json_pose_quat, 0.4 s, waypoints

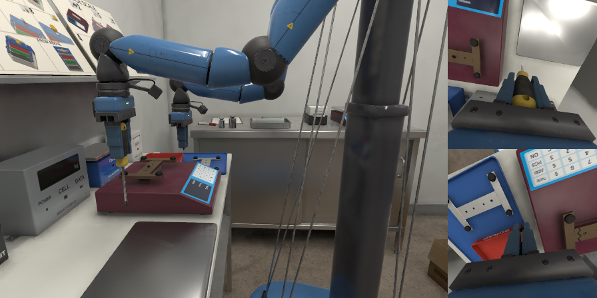R 444 -273 126, 0 0 -100, 37 93 0, 8. L 592 99 205, 0 0 -100, 24 97 0, 32. Base. Camera 463 740 363, -16 -96 -25, -99 17 -1
{"right": {"position": [0.444, -0.273, 0.126], "rotation": [0.000, -0.191, -0.982, -0.001], "gripper": 0.008}, "left": {"position": [0.592, 0.099, 0.205], "rotation": [0.000, -0.119, -0.993, 0.000], "gripper": 0.032}, "base": [0.000, 0.000, 0.000]}

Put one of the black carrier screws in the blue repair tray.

{"right": {"position": [0.412, -0.317, 0.109], "rotation": [0.000, -0.402, -0.916, 0.001], "gripper": 0.000}, "left": {"gripper": 0.000}}
